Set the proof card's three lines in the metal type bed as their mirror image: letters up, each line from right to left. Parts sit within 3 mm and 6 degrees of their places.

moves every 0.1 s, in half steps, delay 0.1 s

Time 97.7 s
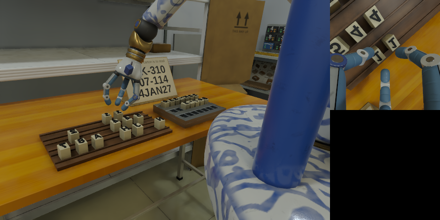C521 R466559412466591477414479546041t500471646i525514647m475515646e540450394

R494530494
R497522497t500503500i498499500m501499500
R498512499t500505500i496498500m503498500
R500508500i496498500
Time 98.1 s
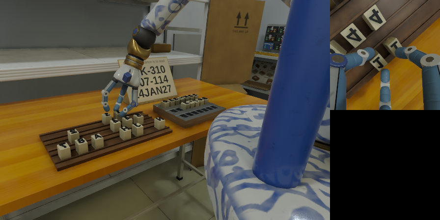C521 R465564412466591477413479546039t500473646i524513647m475515646e538452395

R500504500t500504500i496498500m503498500
R500498500m503498500
R500484500m503498500
R504466501t500502499i498499499m502499499
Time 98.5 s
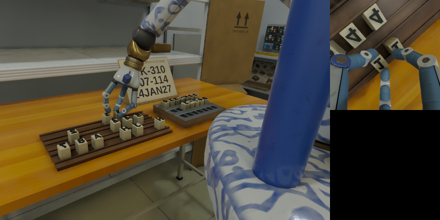C521 R465564412466591477413479546031t500477647i520511647m478513646e538453395

R519446507t500506497i494496497m506496497
R538436514i493496497
R564452523t500506498m506495498
R584476533t500505499
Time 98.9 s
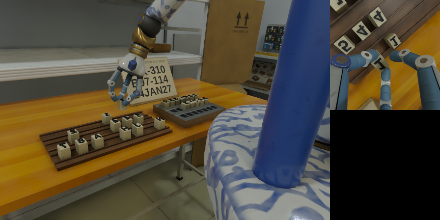C521 R470553414466591478414479546025t500479645i514508644m480513646e543446393

R595494539498498499500m505494498
R598500540
R599500538
R597500537500498500500
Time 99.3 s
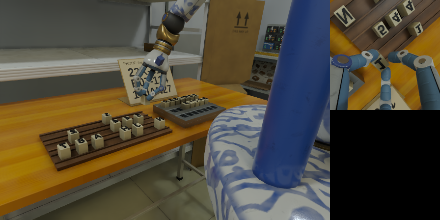C521 R492552422466591477413479545024t500479646i513507644m480513646e559441395

R595500537
R593502538
R582502532
R563504525
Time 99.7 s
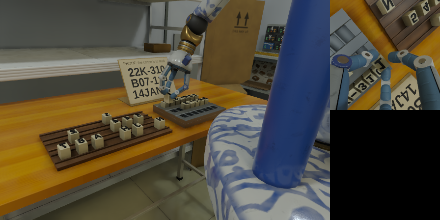C521 R509552429466591477413479545024t500479646i513507644m480513646e568441396

R541506515t500504498m504493497
R523508508
R511506504
hold
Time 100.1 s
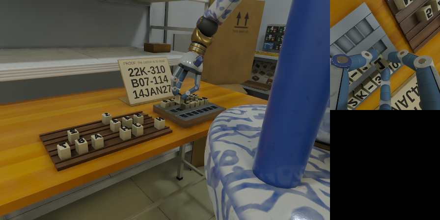C521 R517553432466591477413479545024t500478646i513507644m480513646e573442397

hold
R500500500
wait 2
R500518500500498500500
R500536500500496500500
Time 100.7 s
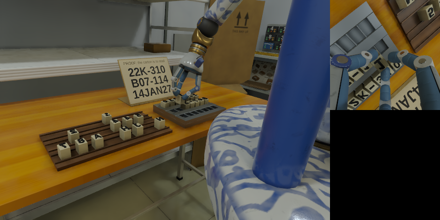C521 R518555432467591477413479544024t500478646i513507644m480513646e573443398

R500540500
R502530501
R503522499
R500516500
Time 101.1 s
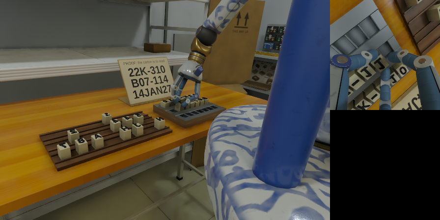C521 R518561432467591476412479543024t500478646i513507644m480513646e573446400

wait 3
Rt500504499m503495499
Rt500501500m501498500
Rt500499500i501500500m499500500
Rt500499500i501501500m499500500
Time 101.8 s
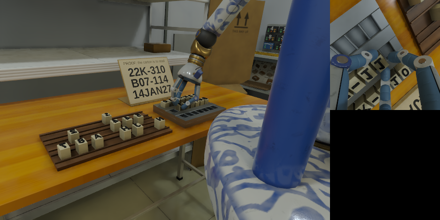C521 R518563432467591476412479543025t500478646i513507644m479513646e573448401

Rt500498499i502501500m498501499
Rt500498500
Ri502501500
hold
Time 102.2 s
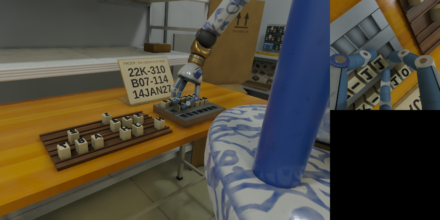C521 R518563432467591476412479543028t500476646i514508644m478513645e573448401

R500498500m498501501
R500486500
R497470497t500498500i502501500m495502501
R475460480t500497500i506504502m497501501
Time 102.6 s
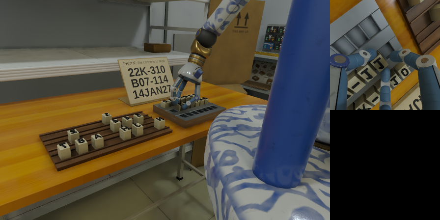C521 R518561432467591476412479543030t500475646i515509644m477514646e573446400

R449458464t500497500i508505502m499500500
R429474449t500498500i507504502m501499500
R421490442500502500500
R416498438i503502501
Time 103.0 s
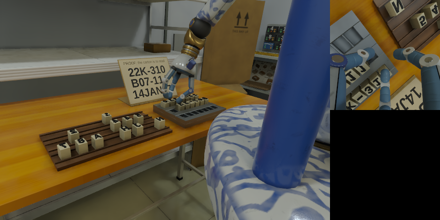C521 R509554425467591476412479543039t500472646i522513645m475515646e568441396

R416498438500502500500i502501501
R416500438500502500500m499500501
R416502438
R421506442499502502500
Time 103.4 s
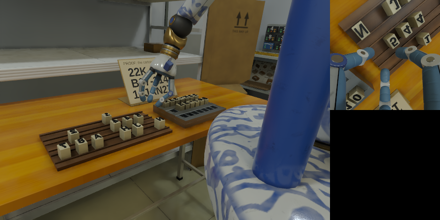C521 R491554413467592477413480544041t500472646i525514646m475514646e557439393

R429510449499504502500
R452516463
R473516480500500500500
R490512492
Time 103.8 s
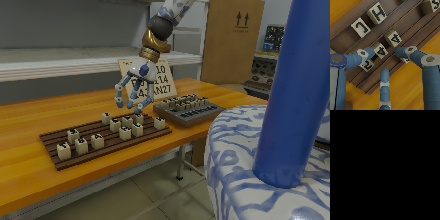C521 R477557402466591477414480546042t500472646i525514647m474514647e547440391

hold
hold
hold
R497514497
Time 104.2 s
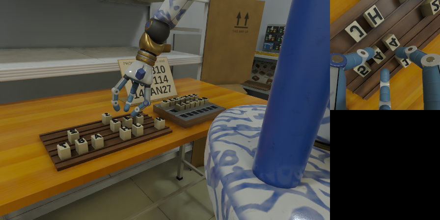C521 R475558401466591477413480546042t500472646i525514647m474514647e546442391

R495526492
R494528494
R498522495t500502500i498499500m503498500
R498514499t500504500i496498500m505497500
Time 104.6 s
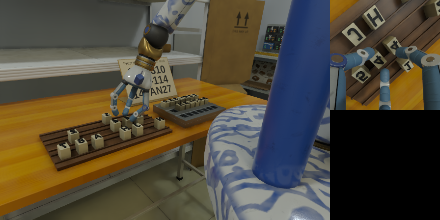C521 R474562400466591477413480546042t500472646i525514647m474514647e544444392

R500508500t500504500m505497500
R500504500t500504500i496498500m505498499
R500500500t500501500i498498499
R500484500t500504499i494497498m507496497
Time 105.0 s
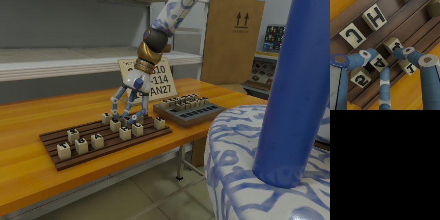C521 R474564400466591477413480546032t500476646i521512647m479512647e543446393

R504466501t500505498i494496497m507494497
R517446511t500506498i494496498m507494497
R534436525t500507498
R556450544
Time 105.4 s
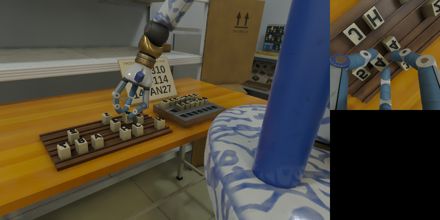C521 R475558401466591477413480546026t500476646i515509644m482512646e546441391

R576476555m505493498
R584494562498498499500
R584500562e548502515
R586502563500498500500e546504514
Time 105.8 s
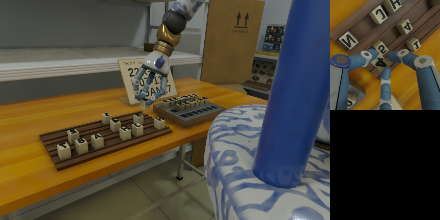C521 R490552411466591477413479546024t500477646i513507644m482513647e558437391

R584502562500498500500t500504498i500501500m504492497
R573502552500498500500i501501500m503492497
R557504542
R537506526t500506498m504493497
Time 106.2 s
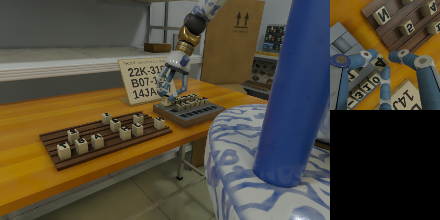C521 R508552424466591476413479544025t500476646i514508644m481511647e568439395

R522506516i499500500m505493497
R510504508
R503504503
hold
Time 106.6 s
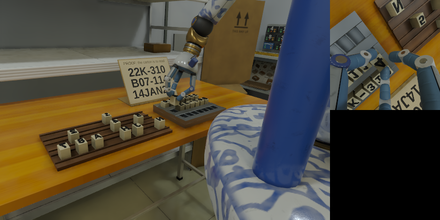C521 R512553427466591476413479544025t500477646i514508644m481511646e570440396

hold
hold
R500518500
R499536502500502500500
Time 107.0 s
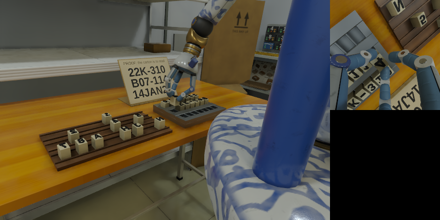C521 R512555428467591476413479544025t500477646i513508644m481511646e570441397

R499538502
R500530500
R501520498
R500516500
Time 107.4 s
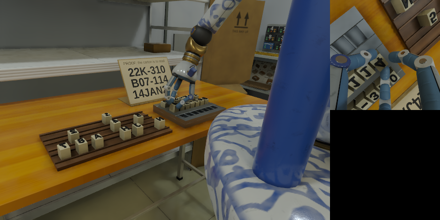C521 R512562428466591476413480545025t500477646i513508644m481511646e569445400

hold
hold
hold
Rt500505498m504494498
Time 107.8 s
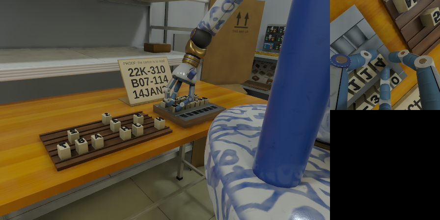C521 R512563428466591477413480545025t500477646i513508644m481511646e569446400

Rt500502499m501498499
Rt500499500m499500500
Rt500498500i501501500m499500500
Rt500498500i502501500m499501500
Rt500498500i503502500m498501500
hold
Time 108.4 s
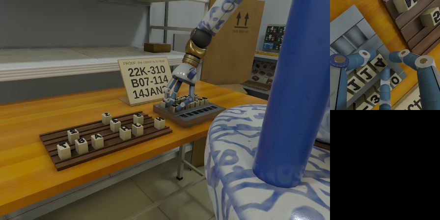C521 R512563428466591477413479545028t500474646i514509644m479513647e569446400

hold
R500496500t500501500
R500482500t500501500
R494466498t500498500i504502501m497501500
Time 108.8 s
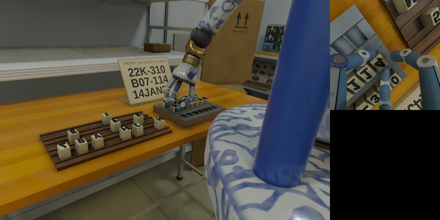C521 R512562428466591477413479545031t500474646i516510644m478513647e569446400

R465460485t500497500i507503502
R430464470i507504502m498501500
R405478461i505503502m499501500
R398490459i503502501
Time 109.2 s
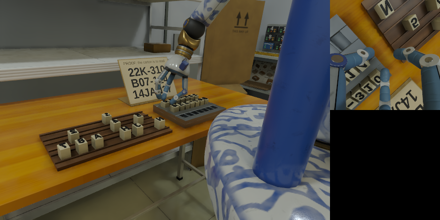C521 R503555424467591477413480545039t500471646i522513646m475514647e566442397

R396498458500502500500i502501501
R396500458
R397500456
R396502458
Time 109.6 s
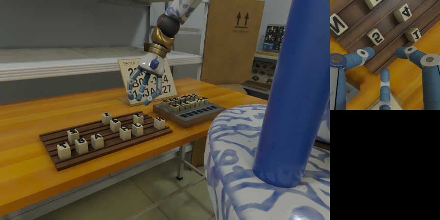C521 R478554414467591477413480546041t500471646i524514647m475514647e549443394

R400506459
R409510463
R435516474
R462518486
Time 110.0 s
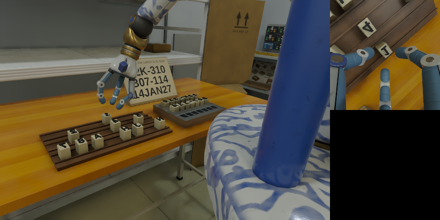C521 R461556408467591477413480545041t500471646i524514647m475514647e538447391

R485512495
hold
hold
hold
R498514495
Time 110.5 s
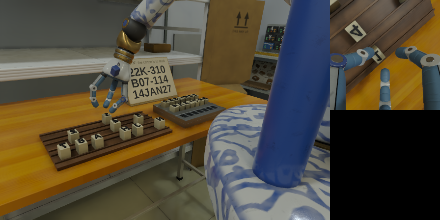C521 R458558406466591477413480546041t500471646i524514647m475514647e534450391

R495528492
R494530494
R496522499t500502500i497498500m503498500
R500514500t500504500i496497500m505497500
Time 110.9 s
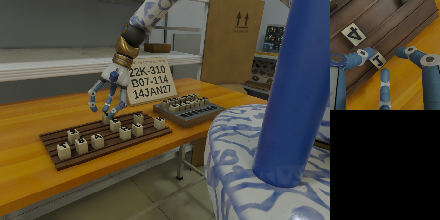C521 R457563405466591477413480546041t500471646i524514647m475514647e532453392

R500508500t500504500i495497500
R500504500t500504500m504498500
R500498500t500502500i497498499m503498499
R500480500t500504498i494497497m507496497
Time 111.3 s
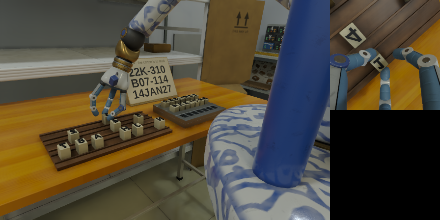C521 R457565405466591477413480546032t500475646i520511647m479512647e532454392

R504462501t500505498i493496497m507495496
R524442509t500506498i494497498m507494497
R553436519
R580454531
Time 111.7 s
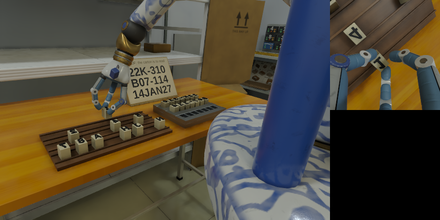C521 R458558406466591477413479546025t500476646i514508644m482512646e535449391

R598480540
R605496545m504493498
R608500543
R606500543
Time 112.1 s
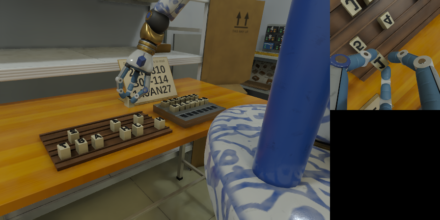C521 R477552413466591477414479546023t500477646i512507644m482512646e549441392

R606500543
R606500543
R608500543
R608500543
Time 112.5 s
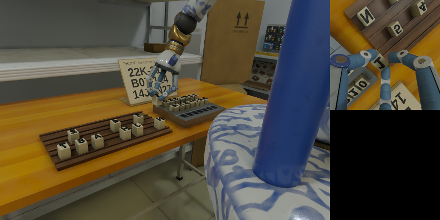C521 R502552423466591477414479546023t500477646i512507644m482512646e567439395

R606500543
R606500543500498500500m505492497
R606500543
R608500543
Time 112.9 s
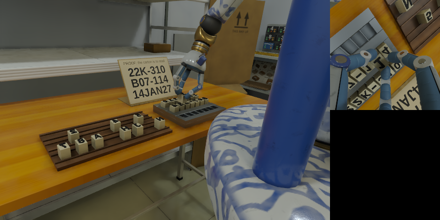C521 R522552431466591477413479545023t500477646i512507644m482512646e576440395

R604500542
R597502537
R582504532
R556506522
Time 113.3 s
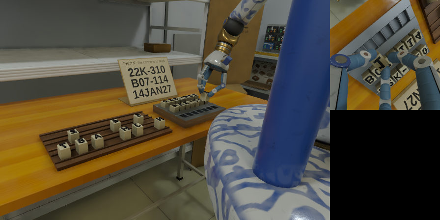C521 R544552439466591477413479545024t500476646i512507644m482511646e587442396

R531508513
R515506505
R508504503501500498500
hold
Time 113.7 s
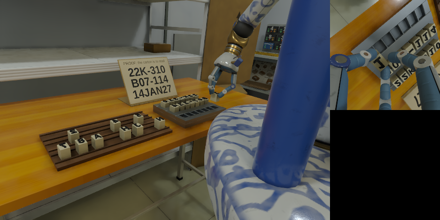C521 R552553442466591477413479545024t500476646i512507644m482511646e590444397

hold
Rt500506498m504492497
hold
R500502500
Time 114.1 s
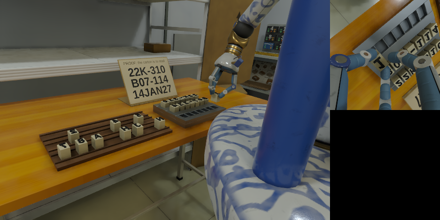C521 R552554442467591477413480545024t500476646i512507644m481511646e590444397

R499518502
R499534502500502500500
R500538500
R500530500500502500500
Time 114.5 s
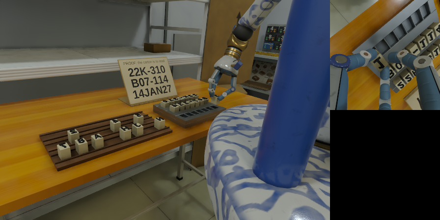C521 R552557443466591477413480545024t500476646i512507644m481511647e590447399

R500522500
R500516500
hold
hold
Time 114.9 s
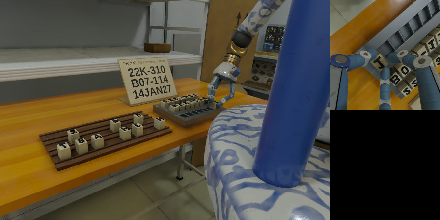C521 R552562443466591477414480546024t500476646i512507644m481511647e591450401

hold
Rt500503499m502496499
Rt500501500m501500500
Rt500499500i501501500m499500500
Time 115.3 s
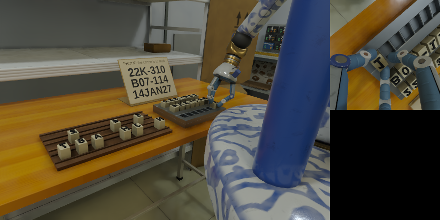C521 R552563443466591477414480546024t500476646i512507644m480512647e591450401

Rt500498500i502501500m499500500
Rt500497499i503502500m498500499
Rt500498500m498501500
hold
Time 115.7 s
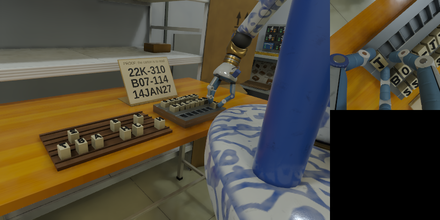C521 R552563443466591477414480546029t500474646i514508644m479512647e591450401

Rt500501500i503502501m498501500
R500492500t500501500i506503502
R500476500i506503502
R484462490t500497500i507504502m498501500
R458458474i505503501m498501500
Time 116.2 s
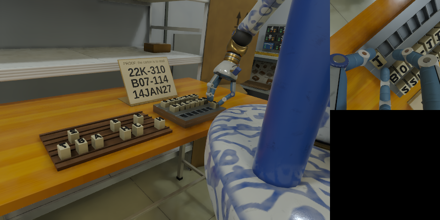C521 R552560443466591477414480546035t500474646i520512645m477513647e591449400

R431466460i504502501
R415482452
R410496448
R408500448
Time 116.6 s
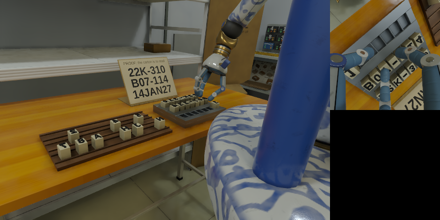C521 R537554434467592478414480546041t500471646i524514647m475514647e585441396

R409500446
R409498446
R409498446
R408500448
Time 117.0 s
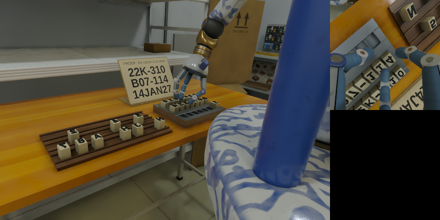C521 R516554422467592477414480546041t500471646i524514647m475514647e573438394

R408500448
R408498448
R408498448
R409500446
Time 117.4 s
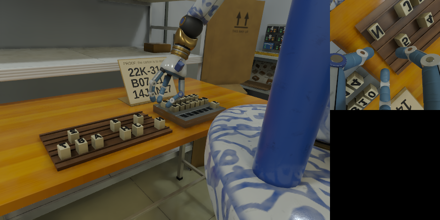C521 R496554411467592477413480546041t500471646i525514647m475514647e561437392

R409500446
R408500448
R412502449
R418508451
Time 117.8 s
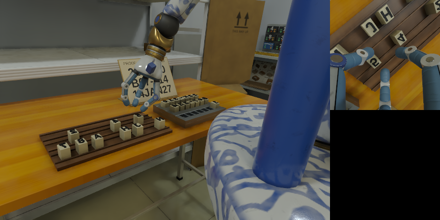C521 R480554402467592477413480546041t500471646i525514647m475514647e551438390

R433514461
R458518476
R483516489
R495508496
